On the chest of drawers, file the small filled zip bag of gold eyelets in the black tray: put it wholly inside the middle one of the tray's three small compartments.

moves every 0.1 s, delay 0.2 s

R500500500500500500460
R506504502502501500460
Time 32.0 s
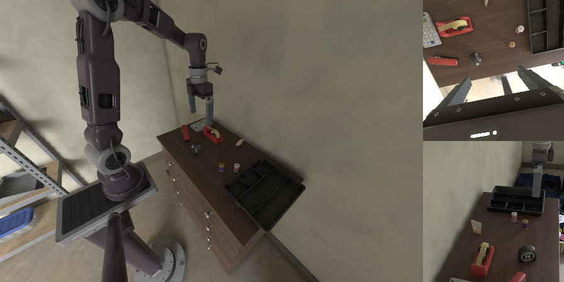C540 R486579382500600500561500421110e444491342

R514510506505502499460
R524518511507502499500
R532523514508502498500
R538527516508503498460
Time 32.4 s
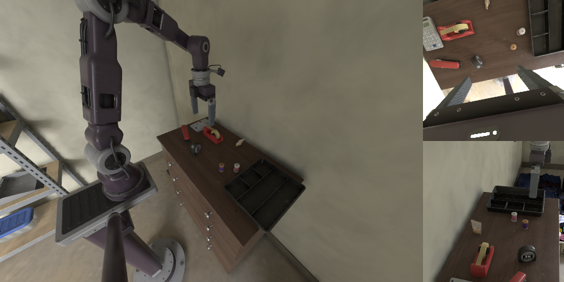C540 R490582384500600504560503420108e445492343

R541529517508503498460
R543531518508503498463
R544532519508503498500
R544532519508503497500
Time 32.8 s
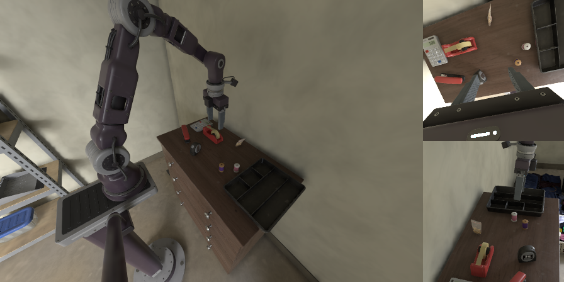C540 R505592390502599514557511419069e456497349

R544532519509502497500
R543532519509502497500
R543534520509503498500
R540534520508503498500
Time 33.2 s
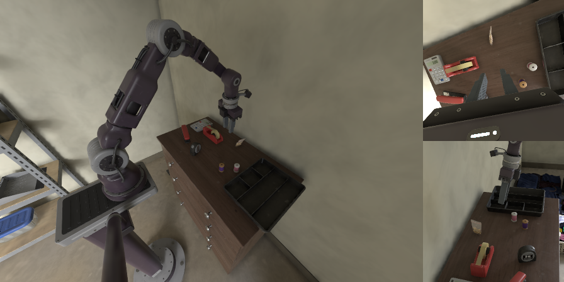C540 R522605397505597524555518418033e470507354

R536534520508503498500
R531533520509503497500
R525531519509503497500
R518527516509503498500
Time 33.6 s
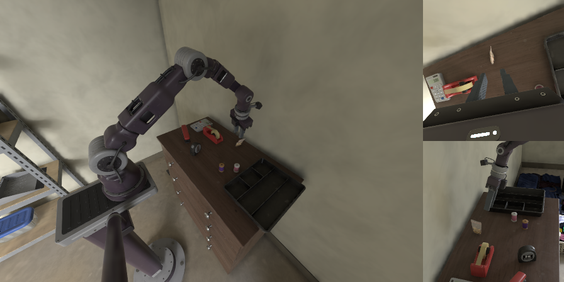C540 R537618405507594534552525419033e484522357

R511523515508503498500
R506516511507502498500
hold
R500502502
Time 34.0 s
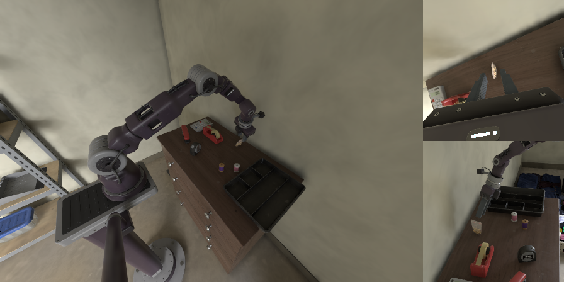C540 R543629411511589543550533420033e491533357

hold
hold
R500505502500503500500
R501511505500506500500
R502517508500507500500
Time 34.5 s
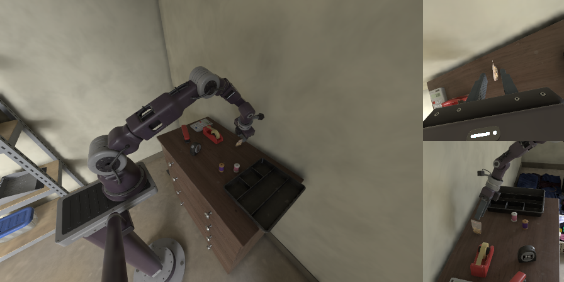C540 R544630412512588545550534420033e492534357

R502520510500507500500
R502520509500507500500
R501516509500505500500
R501512506500503499500
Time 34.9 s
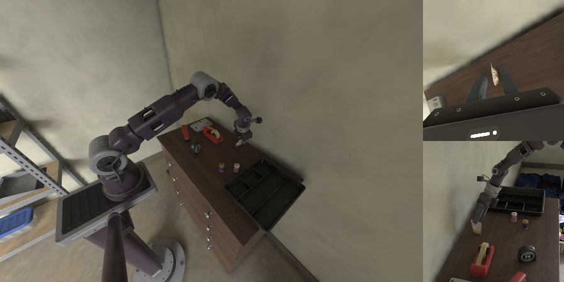C540 R544637415516588544542534416033e492538361

R500508504
R500504502
hold
hold
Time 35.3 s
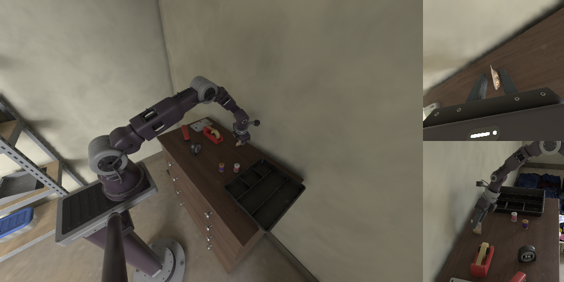C540 R545641417518588543539534414033e491542364

R500500500
hold
R500500500500500500467
hold
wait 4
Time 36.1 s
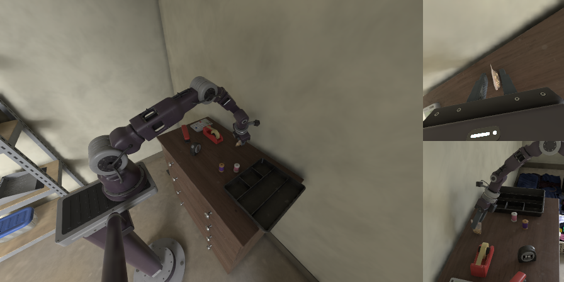C540 R545641417518588543539534414019e491543364

hold
hold
hold
hold
R500490500500498500500
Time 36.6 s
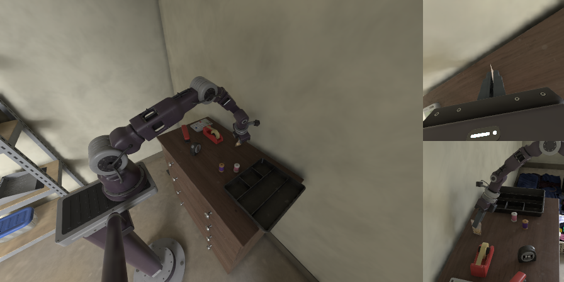C540 R545641417518588543539534414003e491543364

R500478499500496500500
R500466496500492501500
R499461490500489501500
R500462475500487500500
R501469460500487500500
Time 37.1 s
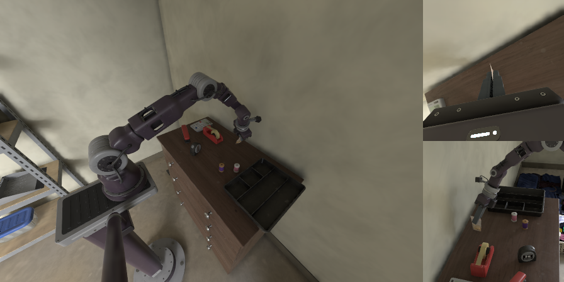C540 R545634417516588544543534416003e491538362

R502481448500486501500
R502492441500486501500
R502499438500486501500
R503500438499486501500
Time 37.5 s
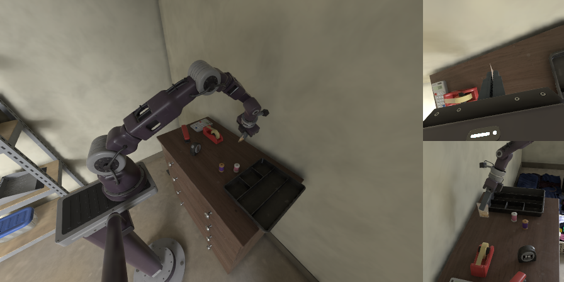C540 R545621404509588546557534425003e494528348

R503500439499486501500
R502501439499486501500
R502502442500487501500
R502504447500487501500
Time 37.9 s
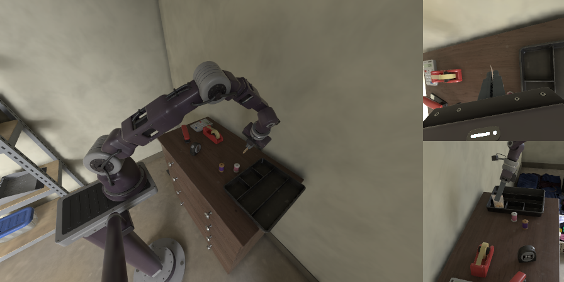C540 R546621380500588547570534437003e498527330

R502508455499486500500
R501513463499486500500
R500517476499488500500
R499519487500490500500
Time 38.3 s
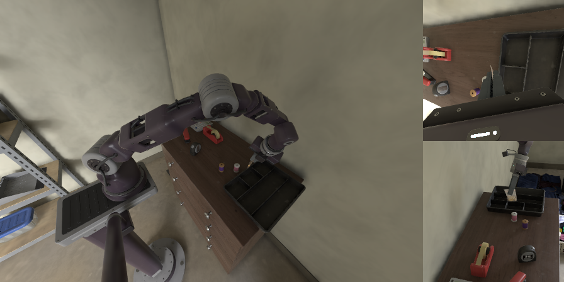C540 R547622359491588546580534451003e501531317

R499513495500494500500
hold
hold
R500500500
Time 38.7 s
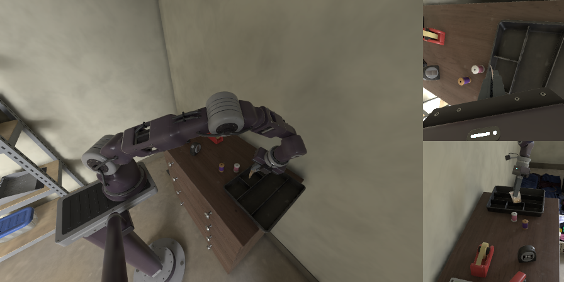C540 R547628352484588545586534462003e504538314

hold
R500503500
R500508500
R500515501
R500520501
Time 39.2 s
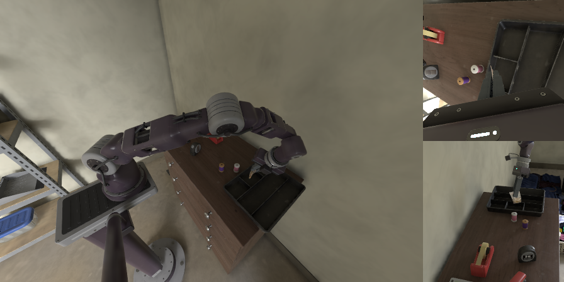C540 R547629352484588544586534462003e505538314

R499521500
R499518500
R500514500
R500509500
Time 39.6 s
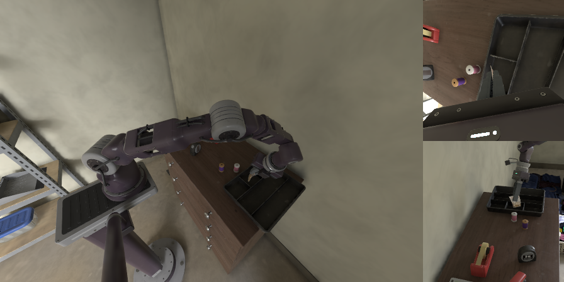C540 R546636353484588544586534463003e506542314

R500505499
R500502500
hold
R500500500
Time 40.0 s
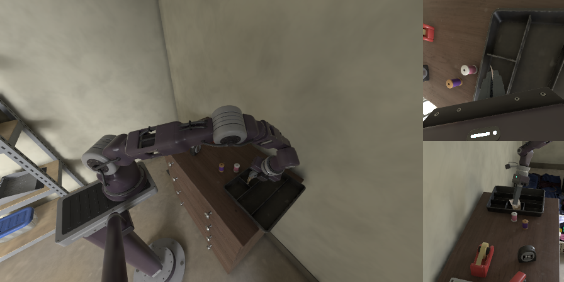C540 R546640353484588544586534462003e507545314

hold
R500500500500500500520
R500500500
hold
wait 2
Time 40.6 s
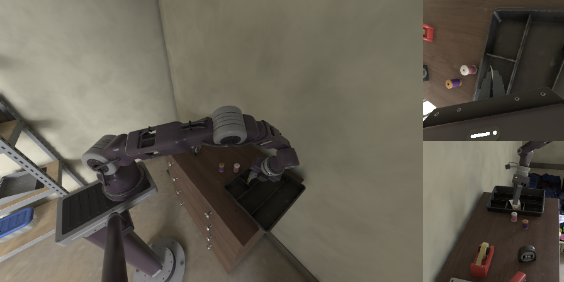C540 R546640353485588544586534462003e507545314

hold
hold
hold
R502490495500500500540
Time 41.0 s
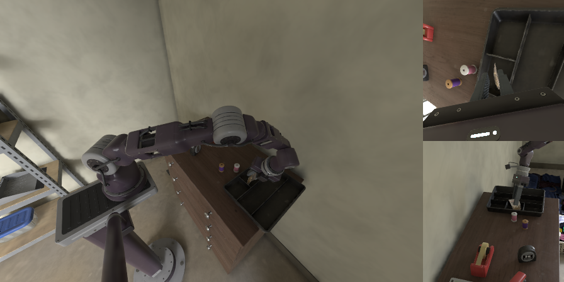C540 R546640352484588544586534462023e507545314

R504480491500500500540
R505468488500500500540
R504462489500500501540
R503459492500500501540
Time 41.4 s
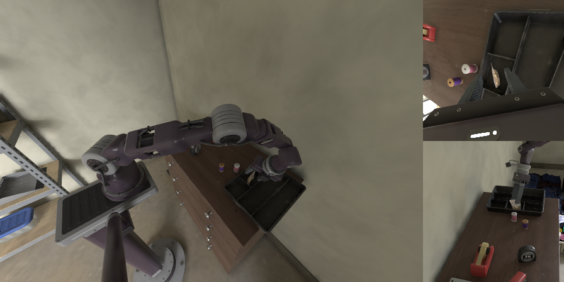C540 R547636351485588544586534462063e506543313

R501461496500500500540
R500466499500500500540
R500473500500499500529
R500484501
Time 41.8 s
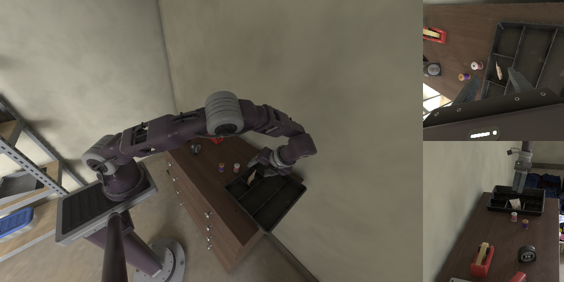C540 R548621347485588544586534462081e503535311

hold
hold
hold
hold
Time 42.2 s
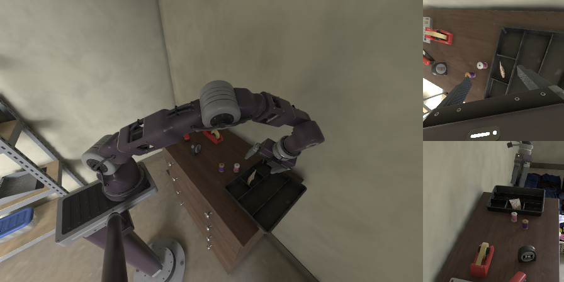C540 R548614348485588544586534463110e501531312

hold
hold
hold
hold
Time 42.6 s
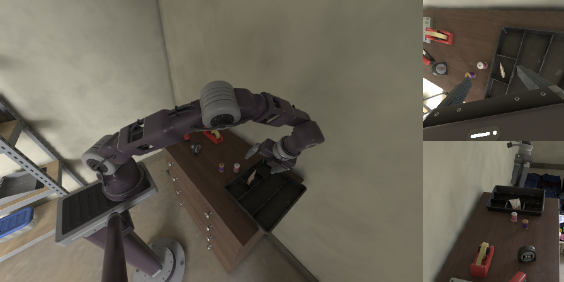C540 R548614348484588544586534463110e501531312

hold
hold
hold
hold
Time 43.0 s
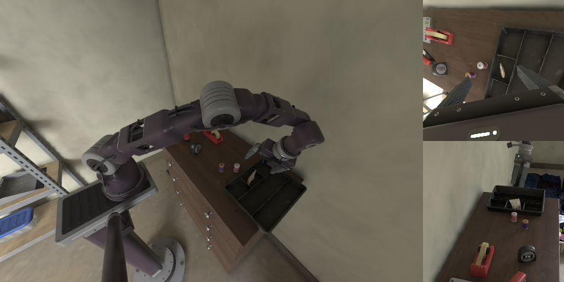C540 R548614348484588544586534463110e501531312

done
